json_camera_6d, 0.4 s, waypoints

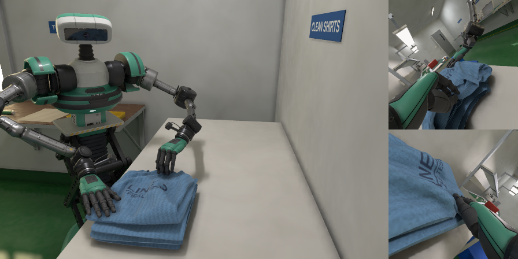R -295 276 965, 20 98 1, 51 -10 -86, 30, tips 56 104 74, 26 143 98, 4 154 101, -17 145 98, -40 121 88. L -118 156 1118, -22 98 1, 52 11 84, 0, tips 17 -47 122, 25 -56 126, 3 -53 124, -13 -49 122, -28 -51 109. Base. Camera 589, 0 -95 -32
{"right": {"position": [-0.295, 0.276, 0.965], "rotation": [0.838, -0.176, 0.516, 0.507, -0.095, -0.857], "gripper": 0.030, "thumb": [0.056, 0.104, 0.074], "index": [0.026, 0.143, 0.098], "middle": [0.004, 0.154, 0.101], "ring": [-0.017, 0.145, 0.098], "little": [-0.040, 0.121, 0.088]}, "left": {"position": [-0.118, 0.156, 1.118], "rotation": [-0.823, -0.187, 0.536, 0.525, 0.110, 0.844], "gripper": 0.000, "thumb": [0.017, -0.047, 0.122], "index": [0.025, -0.056, 0.126], "middle": [0.003, -0.053, 0.124], "ring": [-0.013, -0.049, 0.122], "little": [-0.028, -0.051, 0.109]}, "base": [0.000, 0.000, 0.000]}

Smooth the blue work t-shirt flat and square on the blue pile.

{"right": {"position": [-0.293, 0.275, 0.972], "rotation": [0.838, -0.176, 0.517, 0.508, -0.094, -0.856], "gripper": 0.030, "thumb": [0.056, 0.104, 0.074], "index": [0.027, 0.143, 0.096], "middle": [0.004, 0.154, 0.102], "ring": [-0.017, 0.145, 0.098], "little": [-0.040, 0.122, 0.086]}, "left": {"position": [-0.118, 0.156, 1.118], "rotation": [-0.824, -0.187, 0.535, 0.523, 0.108, 0.845], "gripper": 0.000, "thumb": [0.019, -0.072, 0.107], "index": [0.019, -0.036, 0.117], "middle": [0.004, -0.045, 0.120], "ring": [-0.013, -0.050, 0.121], "little": [-0.028, -0.051, 0.109]}, "base": [0.000, 0.000, 0.000]}
